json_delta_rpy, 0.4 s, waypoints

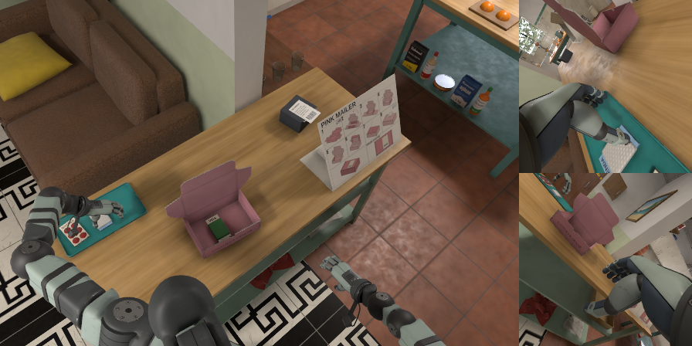R 453 -176 982, 21 28 -94, 54 77 35, 61, tips 12 2 104, 18 76 105, 3 76 105, -10 76 102. L 381 571 900, -2 1 -100, -77 64 2, 73, tips 13 3 105, 17 -82 105, 3 -82 105, -11 -83 102. Base. Camera -6 -75 2120, 53 17 -83, 37 -93 5

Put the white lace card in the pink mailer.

{"right": {"position": {"x": 0.3, "y": 1.1, "z": 0.0}, "thumb": {"thumb_x": 0.1, "thumb_y": -0.2, "thumb_z": 0.0}, "index": {"index_x": -0.1, "index_y": -0.1, "index_z": 0.0}, "middle": {"middle_x": 0.0, "middle_y": 0.2, "middle_z": 0.0}, "ring": {"ring_x": 0.0, "ring_y": 0.2, "ring_z": 0.0}}, "left": {"position": {"x": 20.6, "y": 85.6, "z": 33.4}, "rotation": {"roll": 4.2, "pitch": -3.6, "yaw": 12.4}, "grip": 0.91, "thumb": {"thumb_x": -0.1, "thumb_y": 0.3, "thumb_z": -0.1}, "index": {"index_x": 0.0, "index_y": -0.2, "index_z": -0.1}, "middle": {"middle_x": 0.0, "middle_y": -0.4, "middle_z": 0.0}, "ring": {"ring_x": -0.1, "ring_y": -0.6, "ring_z": 0.1}}, "base": {"forward": 0.1, "left": -0.2, "turn_left": 0.0}}
